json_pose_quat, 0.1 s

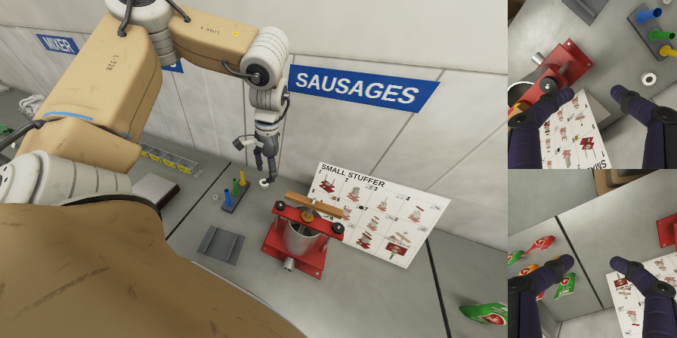R 292 -301 401, 0 0 -100, 17 99 0, 40, tips 0 -29 146, 0 28 146. L 368 260 354, -3 -2 -100, 44 90 -3, 40, tips 0 29 146, 0 -28 146. Base. Head 40 45. Camera 77 53 729, 54 46 -71, 65 -76 0
{"right": {"position": [0.292, -0.301, 0.401], "rotation": [0.000, 0.083, 0.997, 0.000], "gripper": 0.040, "thumb": [0.000, -0.029, 0.146], "index": [0.000, 0.028, 0.146]}, "left": {"position": [0.368, 0.260, 0.354], "rotation": [0.010, -0.225, -0.974, 0.014], "gripper": 0.040, "thumb": [0.000, 0.029, 0.146], "index": [0.000, -0.028, 0.146]}, "base": [0.000, 0.000, 0.000], "head": [0.706, 0.787]}

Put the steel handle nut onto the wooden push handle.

{"right": {"rotation": [0.000, 0.084, 0.997, 0.000]}, "left": {"position": [0.367, 0.306, 0.323], "rotation": [0.016, -0.117, -0.993, 0.010], "gripper": 0.041}, "head": [0.706, 0.788]}
